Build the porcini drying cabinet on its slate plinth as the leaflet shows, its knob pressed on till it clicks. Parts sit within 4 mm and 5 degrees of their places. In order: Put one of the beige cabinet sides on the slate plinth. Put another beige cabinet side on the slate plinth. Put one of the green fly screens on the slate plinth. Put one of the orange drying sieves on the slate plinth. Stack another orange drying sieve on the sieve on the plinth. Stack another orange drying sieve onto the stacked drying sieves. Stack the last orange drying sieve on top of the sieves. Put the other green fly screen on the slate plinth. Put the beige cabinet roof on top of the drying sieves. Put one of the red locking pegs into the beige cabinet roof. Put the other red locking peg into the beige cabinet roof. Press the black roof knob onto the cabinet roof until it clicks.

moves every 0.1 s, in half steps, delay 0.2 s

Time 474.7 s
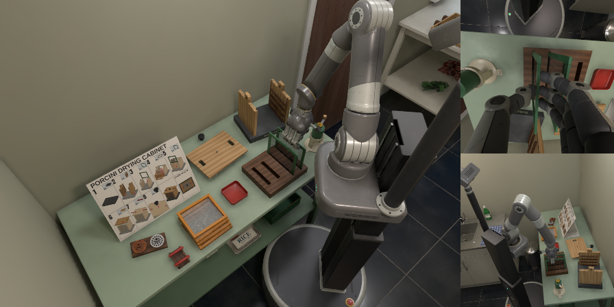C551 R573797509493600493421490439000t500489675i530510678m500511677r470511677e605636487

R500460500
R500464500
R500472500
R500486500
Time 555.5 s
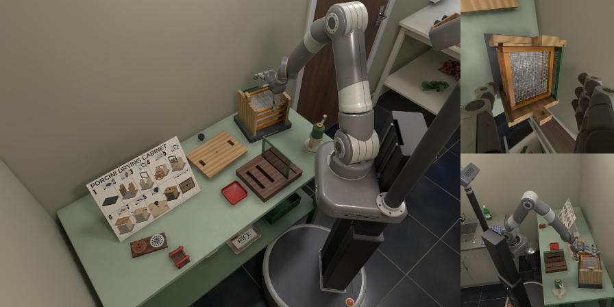C551 R544779574477585547468448579151t500412676i530586678m500586679r470586678e587640491

R498500461487518502500t500506499i500489499m500490499r500489499
R499500463487516502500t500506500i500489500m500489500r500489500
R501500464486516504500t500506500i500488500m500488500r500487500
R501500464486518504500t500507500i500487500m500487500r500487500
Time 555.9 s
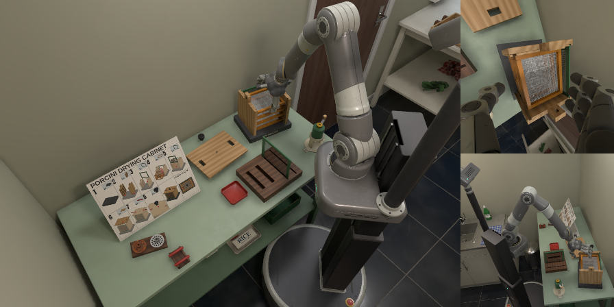C551 R544778565481589542481455587124t500424676i530570678m500571678r470570678e579637483

R499500463487518502500t500508500i500488500m500488500r500488500
R498500462487518502500t500509500i500488500m500488500r500488500
R499500463489518503500t500509499i500487500m500488500r500487500
R502502462490518501500t500510500i500488500m500488500r500488500
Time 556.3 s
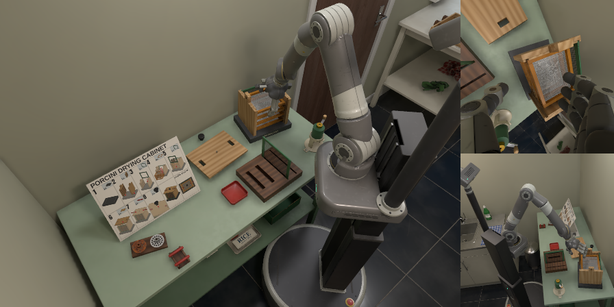C551 R544778556484593534496465593100t500432676i530554678m500555678r470554678e571635475

R502500462488518501500t500511500i500488500m500488500r500488500
R498500462489518503500t500511500i500488500m500488500r500488500
R500500462489518503500t500511500i500488500m500488500r500488500
R502500462490520501500t500511500i500488500m500488500r500488500
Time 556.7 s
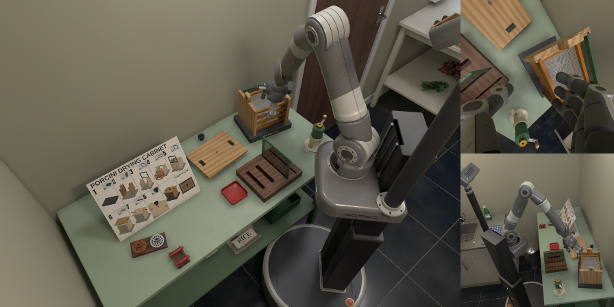C551 R544778549486595530509471595078t500442676i530542678m500543678r470542678e568635470

R499500463490520501500t500512500i500488500m500488500r500488500
R498502461490518501500t500512500i500489500m500488500r500489500
R500502462490518502500t500512500i500495500m500495500r500495500
R502502462490520501500t500512500i500495500m500495500r500496500
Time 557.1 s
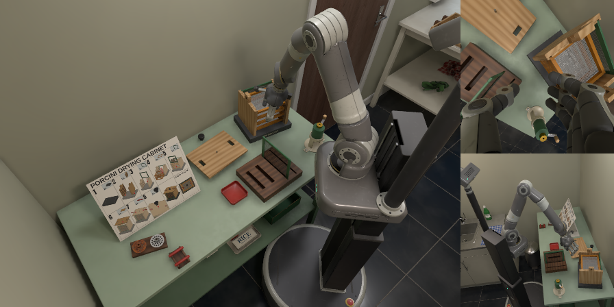C551 R544778539488596524525480595048t500456676i530526678m500527678r470526678e565633464

R500502462491520500500t500512500m500497500r500498500
R498504461492520498500t500513500
R498504461492520498500t500504499i500498500m500497500r500498500
R500506462495520497500t500514495i500492497m500491497r500491497e477506467
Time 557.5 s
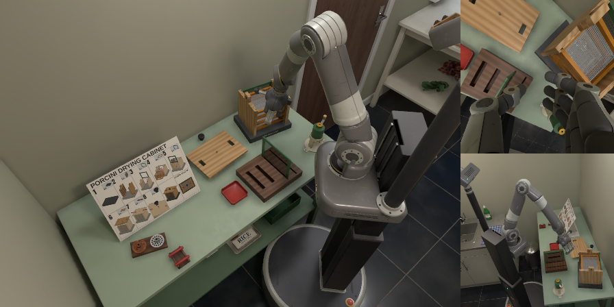C551 R545779531491598519538485591032t500468676i530522678m500523678r470523678e563633460

R499506463495520497500t500502500i500499500m500499500r500499500
R498508462496522495500t500512496i500495498m500495498r500495498
R500508462494522494500t500498502i500504501m500504501r500504501
R499510463497520494500t500504499i500499500m500499500r500499500
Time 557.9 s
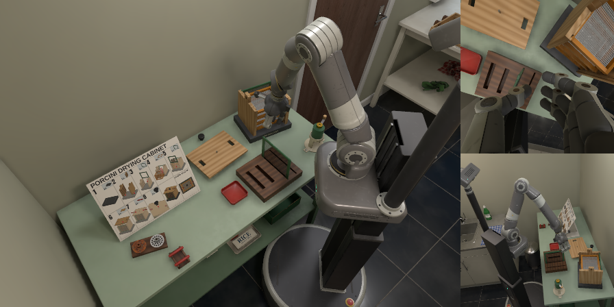C551 R545780522496599516554488583018t500477674i530518677m500518677r470518677e557634451

R499510463497520494500t500497502i500504501m500504501r500504501
R498510462497520494500i500503501m500503501r500503501
R499510463497520494500
R499510463497520494500
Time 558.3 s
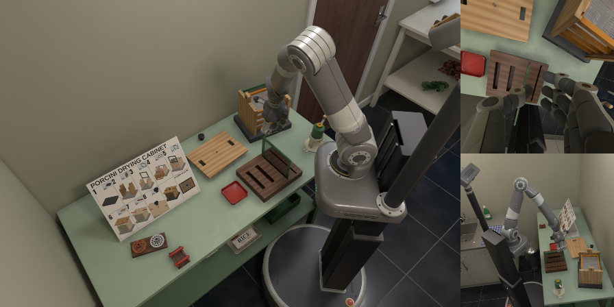C551 R545782514502599514565488575018t500478674i530519677m500519677r470519677e553636445

R498510465497520494500
R499510468497518494500
R500508475497514494500
R500504487
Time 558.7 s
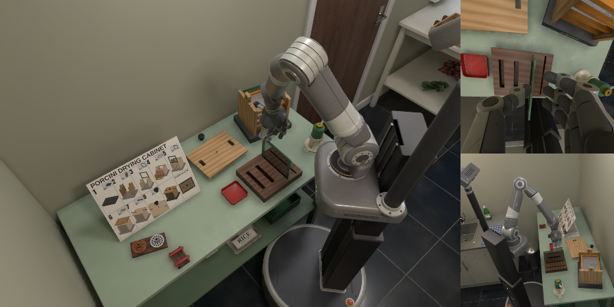C551 R545784506509599510575486565021t500477675i530521678m500521678r470521678e547639438

hold
R500500500500500500500
hold
R500502500
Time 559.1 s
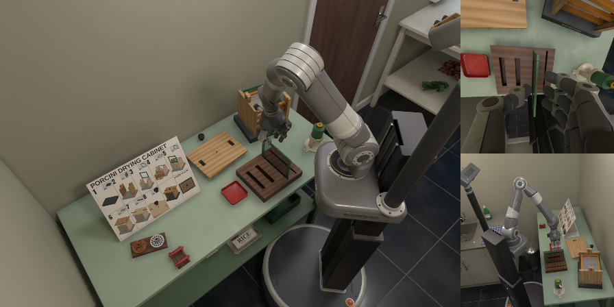C551 R545785504512599509578485561021t500477675i530521678m500521678r470521678e545641435

R504518502499500502500
R507534504
R506540506497500501500
R505540503
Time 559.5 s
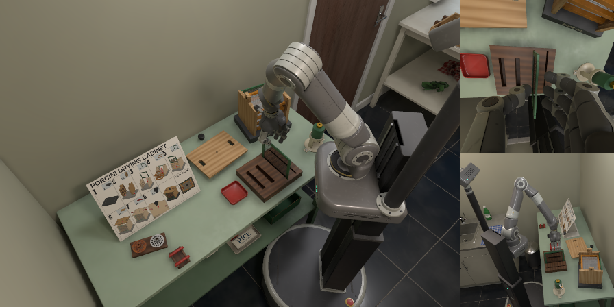C551 R546789504511599509578486561021t500477675i530521678m500521678r470522678e543642438

R504534502
R502526501
R502516501
hold
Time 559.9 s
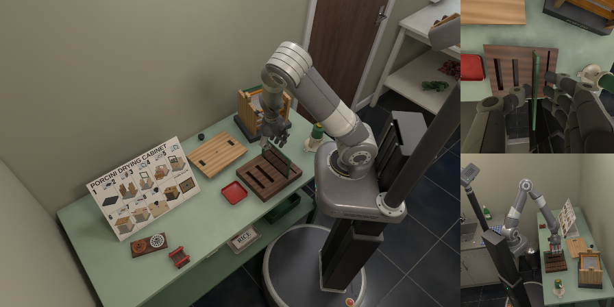C551 R546797504511599508578487561021t500477675i530521678m500521678r470522678e539646445

hold
hold
hold
hold
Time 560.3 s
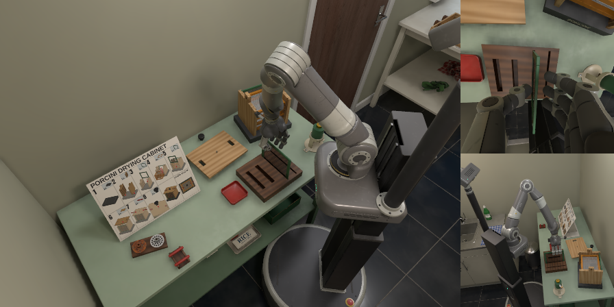C551 R546798504511599508578487561021t500477675i530521678m500521678r470522678e539646445

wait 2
Rt500504500i500496500m500495500r500496500
hold
Ri500495500m500495500r500496500
Rt500504500i500495500m500495500r500496500
Rt500504500i500495500m500495500r500496500
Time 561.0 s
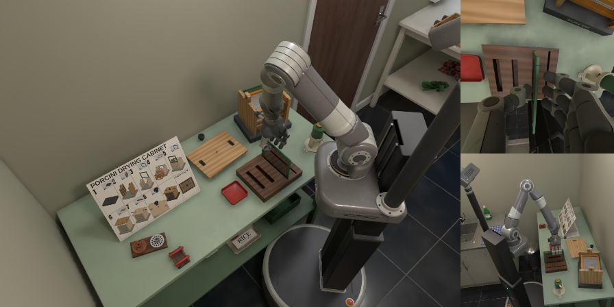C551 R546798505511599508578487561016t500479675i530519678m500518678r470519678e539646445

Ri500495500m500495500r500496500
Rt500504501i500495500m500495500r500495500
Rt500504501i500495500m500495500r500495500
Rt500504500i500495500m500495500r500495500
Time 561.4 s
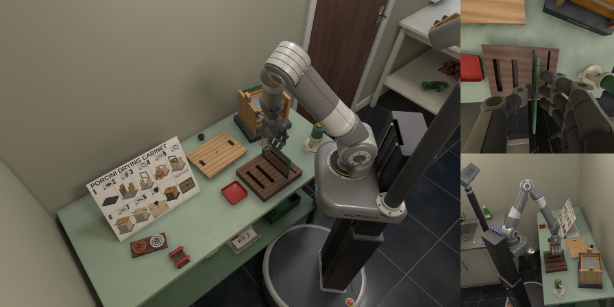C551 R546798505511599508578487561006t500484675i530513678m500512678r470514678e539646445

Rt500499500i500499500m500500499r500495500
Rt500507497i500497498m500496498r500497499
Rt500521490i500490495m500489495r500491496
Rt500533481i500483492m500482492r500485492
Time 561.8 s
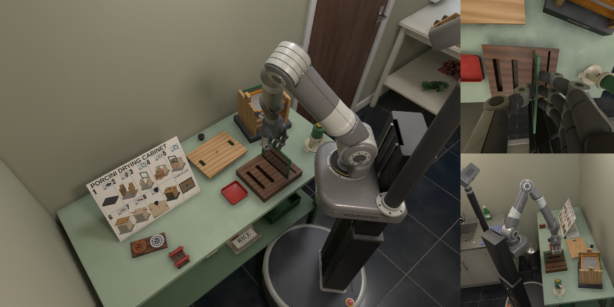C551 R546797505511599508578487561003t500484677i530510679m500510678r470510678e539646445

Rt500536478i500481491m500480491r500482491
R499494502
R500482500t500534479
R500470500
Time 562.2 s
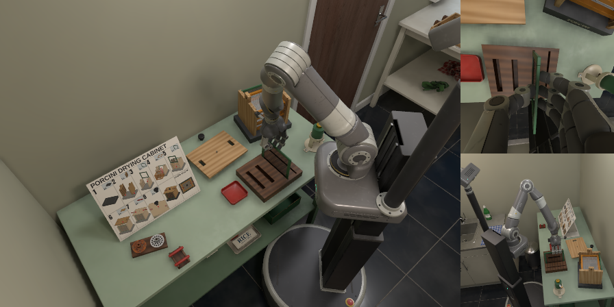C551 R546798505511599508578487561000t500487675i530509677m500509678r470509678e539646445

R501462498
R500462500
R500468500
R500480500
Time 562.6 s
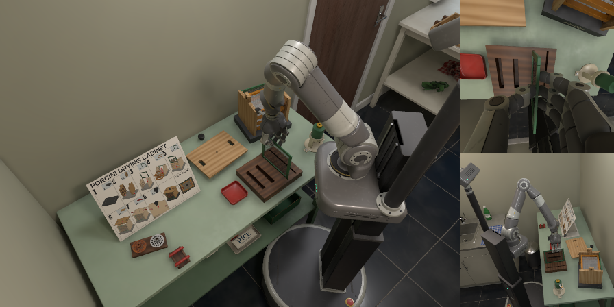C551 R546791505510599508578487561000t500487675i530509677m500509678r470509678e542643441

R500492500
hold
R500500500
hold
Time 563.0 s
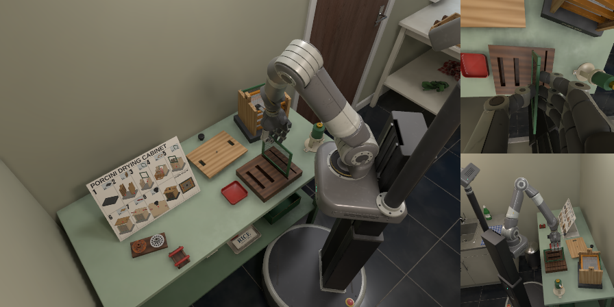C551 R546787505511599508578487561000t500487675i530509677m500509678r470509678e545641438

Re507494508
Re519488519
Re527484526
Re529484527
Re527484526
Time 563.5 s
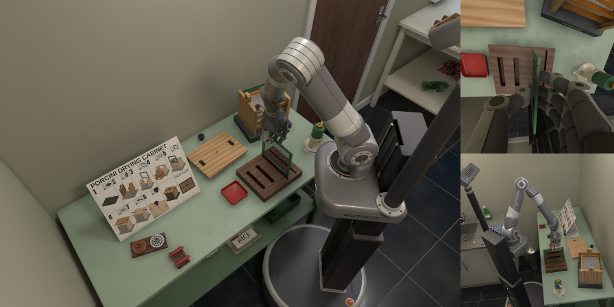C551 R546787505511599508578487561000t500487675i530509677m500509678r470509678e548638442

Re525486525
Re525488525
Re523490524
R500496500e525488520
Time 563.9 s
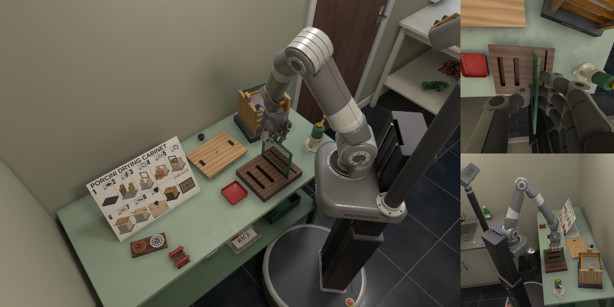C551 R546787505511599508578487562000t500487675i530509677m500509678r470509678e554635447

R500478504499492502500e540480510
R501456507498484504500e555472495
R501432510498476504500e571464482
R501416512500468504500
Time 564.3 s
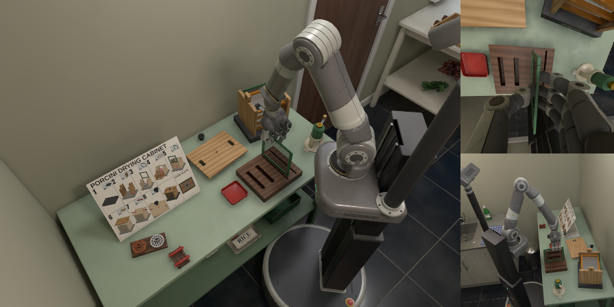C551 R546785505510599508576487563000t500487675i530509677m500509678r470509678e559633450

R500410513500466504500
R500408516498466504500
R500408516498464504500
R500408516498464504500
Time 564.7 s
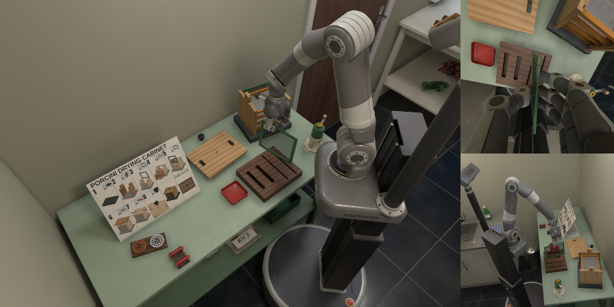C551 R546768507504599509561490579000t500487675i530509677m500509678r470509678e578625446

R500408516498466504500
R500412516498466504500
R499424527501464503500
R498440542505466503500
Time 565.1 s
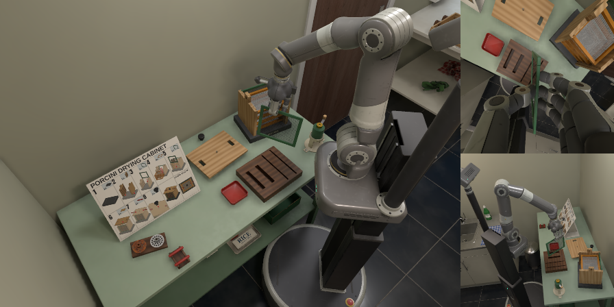C551 R546747511498600509538492592000t500487675i530509677m500509678r470509678e599621442

R497464560510468503500t500533480r500482490
R497486573512468502500
R496498580515468501500
R497500582517468502500
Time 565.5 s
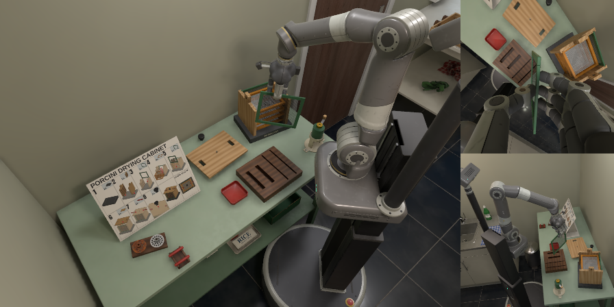C551 R546733522492599513509488599000t500487675i530509678m500509678r470509677e602621442

R498504585516468500500
R498510588511468497500
R497518587499470493500
R494524583491470491500
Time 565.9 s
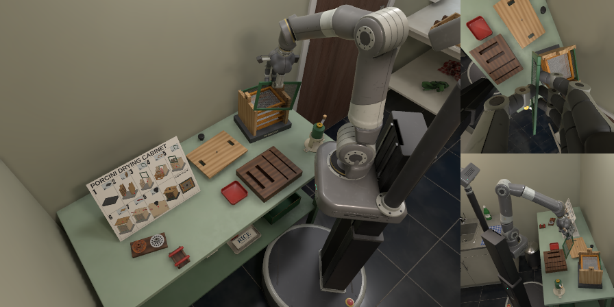C551 R545734541488597521485478596000t500487675i530509678m500509678r470509677e587623448

R495526577488470489500
R498526567488474489500
R500530543492484494500
R499532520496492498500
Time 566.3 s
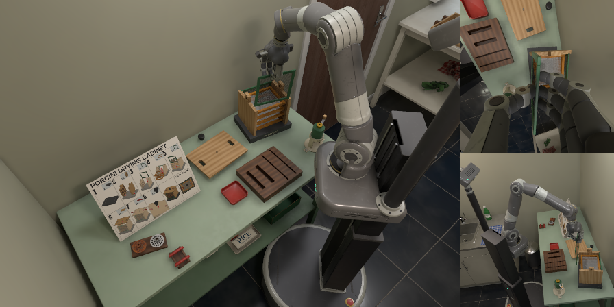C551 R544738557492599512464485592000t500487675i530509678m500509678r470509677e571630460

R500520504
hold
hold
hold
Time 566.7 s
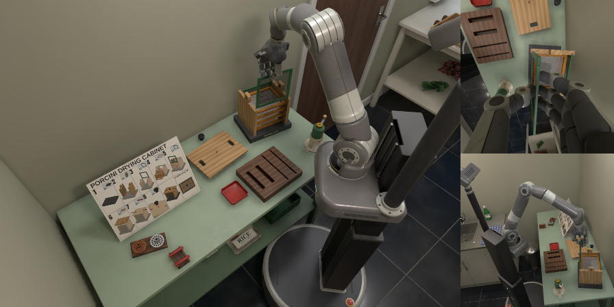C551 R544744563494600507456491589000t500487675i530509678m500509678r470509677e565636469

R498504504
R499512506
R500516504
R503518499
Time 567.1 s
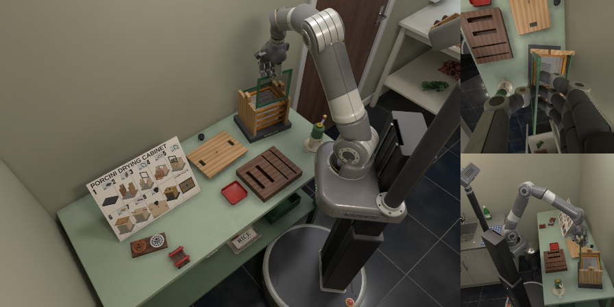C551 R544745563494600508456490589000t500487675i530509678m500509678r470509677e564636470

R503518495503498499500
R502520492504498500500
R499518493
hold
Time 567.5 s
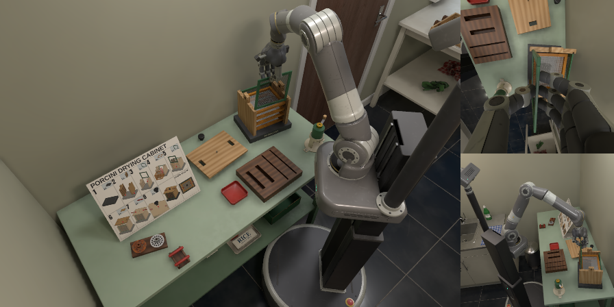C551 R545748563493599509455489589000t500488675i530509677m500509678r470510677e565636470

hold
R493500496t500532482i500481491r500480490
R493488496500500500500
R493482496499500502500
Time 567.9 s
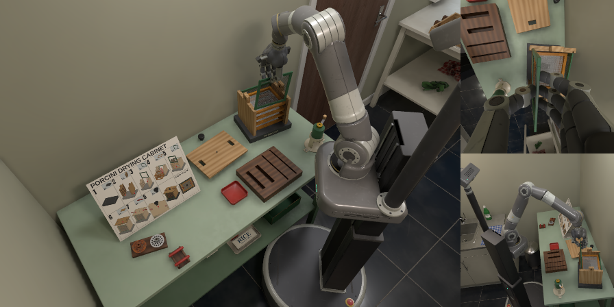C551 R545748563493599510456488589000t500488674i530509677m500510678r470510677e565636469

R495480497498500504500
R493488496499500506500
R489498494498500508500
R493502496497498505500
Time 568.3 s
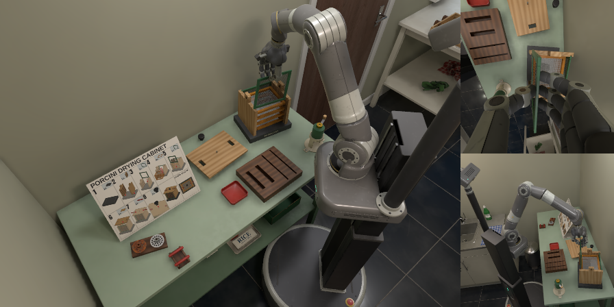C551 R543745562490599509456488589000t500488675i530509678m500510678r470510677e567634468

hold
hold
hold
hold
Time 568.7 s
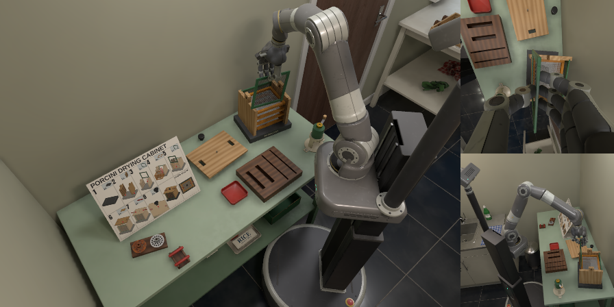C551 R542745562487599507455488589000t500488675i530509678m500510678r470510677e567634469

hold
R502502501500500504500
R504506500
R506510501
R503516499499502502500
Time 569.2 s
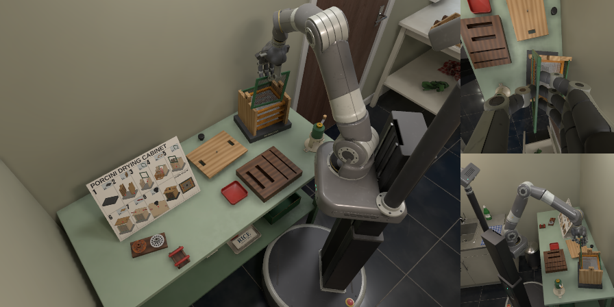C551 R542745562486599507456487589000t500488675i530509678m500510678r470510677e568634469

R504520500500502504500t500531482i500480490m500479490
R508520502499500506500
R506512501
R503508499
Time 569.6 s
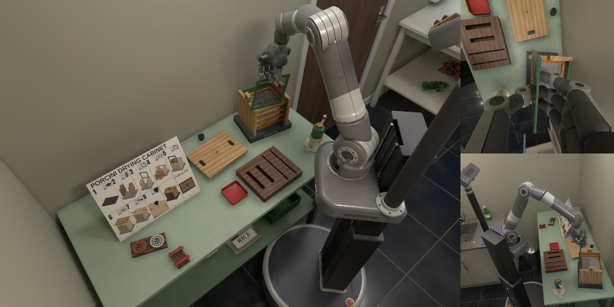C551 R543749562483598507457486589000t500488675i530509677m500509678r470510677e569635471

hold
hold
hold
R498528499
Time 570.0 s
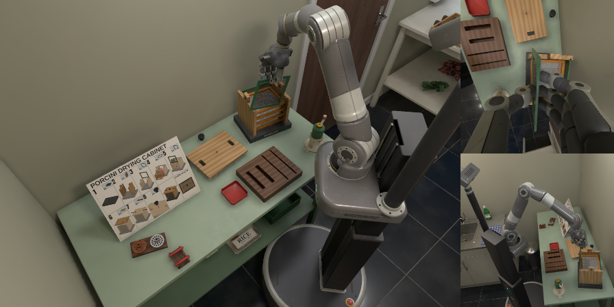C551 R544749562481598507457486589000t500488675i530509677m500509678r470510677e569635471

R498548499
R499574497t500533481i500481492m500480491r500482492
R496578503
R492578494
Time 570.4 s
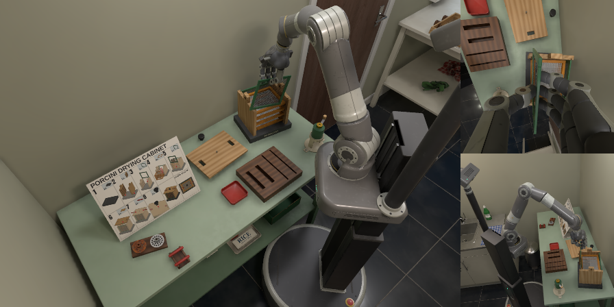C551 R545755562482598507457486589000t500490674i530508677m500508677r470509676e567637474

R489578492500498500500
R486580492t500529483i500480491m500480490r500482492
R486582492t500529482i500481491
R483582489
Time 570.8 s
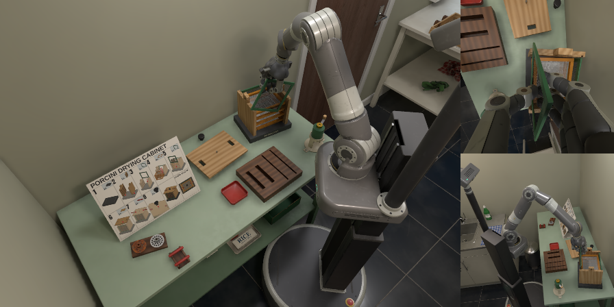C551 R546769563482598507457485589000t500491673i530509678m500509678r470510677e564642481

R489588487
R491586491
R492578498
R493568501
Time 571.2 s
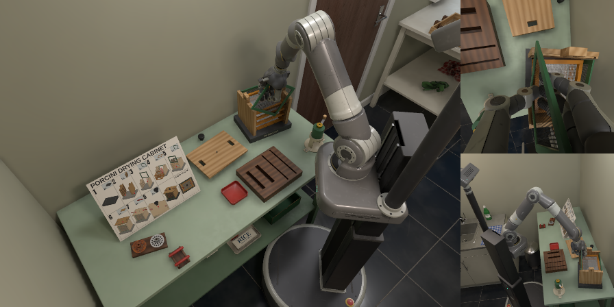C551 R545781562481598508456485589000t500494671i530511678m500511678r470511678e562647486

R494570499
R494506511498500499500 B500500500
R494506511
hold
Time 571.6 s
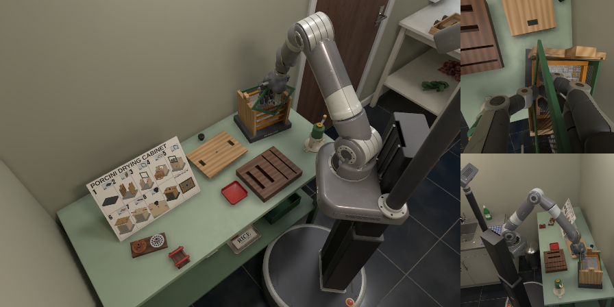C551 R545783562480598508457484589000t500493671i530511678m500511678r470511678e563647487

hold
R495510504503500499500
hold
R498508504
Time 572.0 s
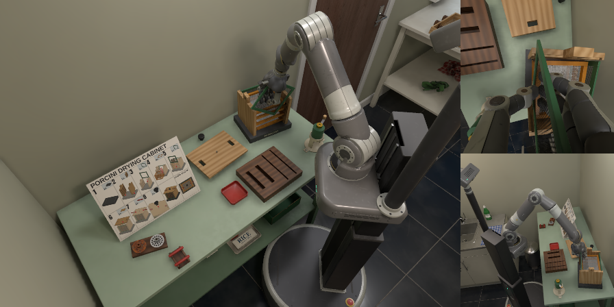C551 R544783563480598507457485589000t500492672i530510678m500510678r470510678e563647487

R498506504m500480490
R497504501t500527483m500481490
Rt500527484m500480490
R499496502
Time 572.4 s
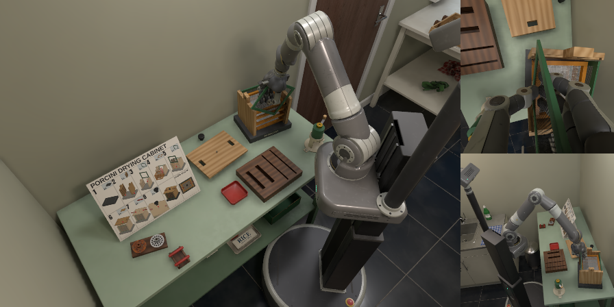C551 R544783563480598507457485589000t500492672i530510678m500510678r470510678e563647487

R499486502
R498478499
R501472498
R508476486
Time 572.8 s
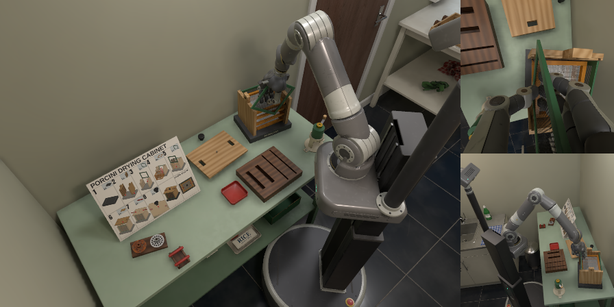C551 R544781563480598507457485589000t500492672i530510678m500510678r470510678e563645485

R515486467
R520494454501500498500
R526502448503500495500
R526518455504500488500
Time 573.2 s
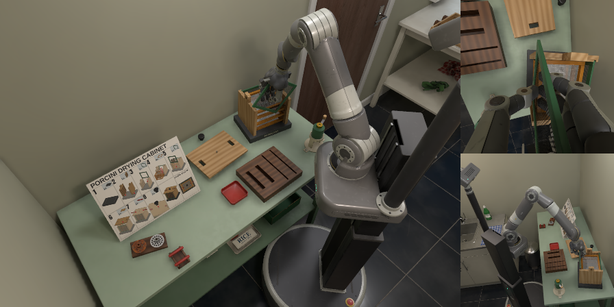C551 R546777559480598508457484589000t500492672i530510678m500510678r470510678e565642482

R522536471509502480500
R518550483512502474500
R514552487512502474500
R514552491512502473500
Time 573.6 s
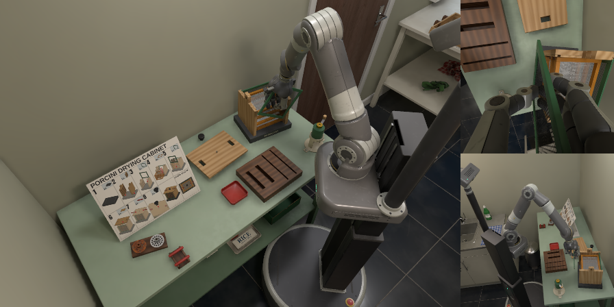C551 R552781550488599512456484588000t500492672i530510678m500510678r470510678e564639476

R515552492512502473500
R514554491512502473500
R514554491512500473500
R515552490514500474500
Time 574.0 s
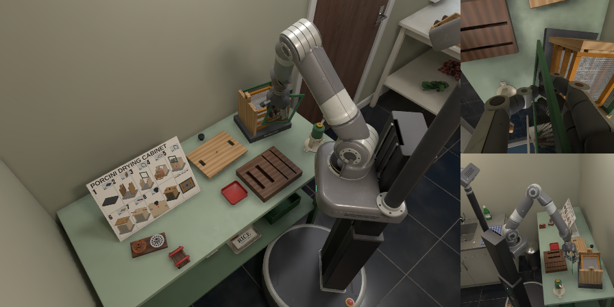C551 R556794548510597522454485588000t500492672i530510678m500510678r470510678e544650471

R516552491514502474500
R513558493513502475500
R509564496510500481500
R507566495507500488500
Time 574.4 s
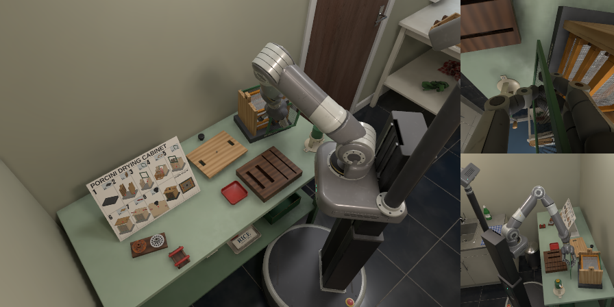C551 R560805546529590531452486587000t500492672i530510678m500510678r470510678e524669463

R506562497
R501556498501500498500
R500546500
R498530499
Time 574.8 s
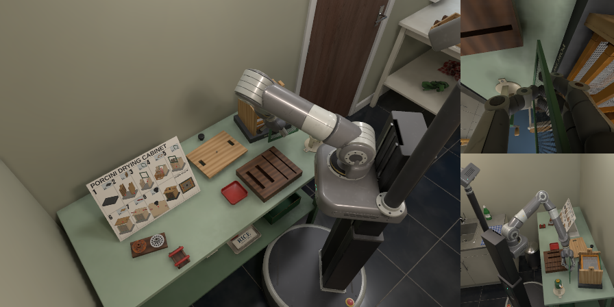C551 R562818546536586535451486586000t500492672i530510678m500510678r470510678e518681463

R501512498
hold
hold
hold
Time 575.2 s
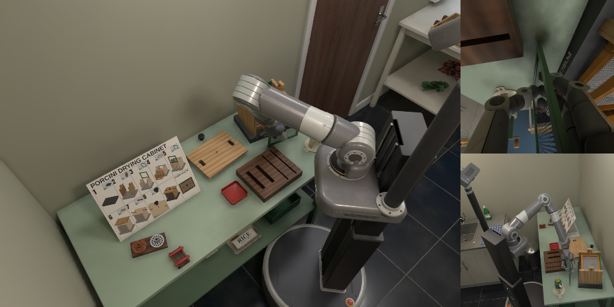C551 R562825546537586535451486586000t500492672i530510678m500510678r470510678e516687465

R500502500
R500506500
R500510500
R500512500
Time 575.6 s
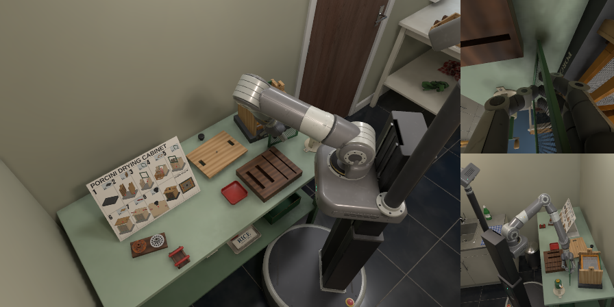C551 R562826545537586535451486586000t500492672i530510678m500510678r470510678e516687465

R500512500
R502510501
R500500500
hold
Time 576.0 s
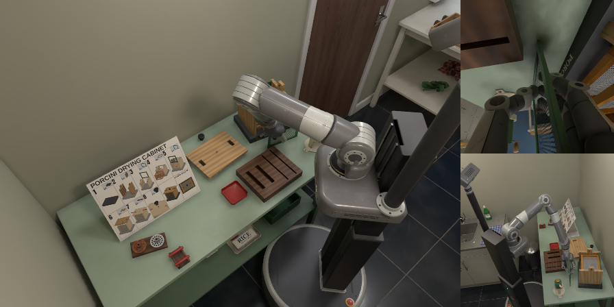C551 R562827546536587535451486586000t500492672i530510678m500510678r470511678e516688467

hold
hold
hold
hold
